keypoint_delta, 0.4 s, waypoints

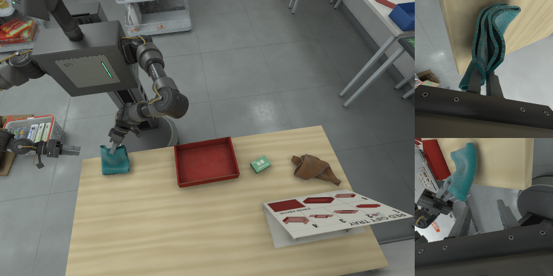R -685 908 396, 81 58 12, -57 82 -9, 50. L -499 904 393, -49 64 -59, 12 -62 -77, 10. Base. Camera 995, -2 89 45, 100 2 0

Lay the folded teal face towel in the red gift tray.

R500500500 L526409406490553578489525581 B500500500
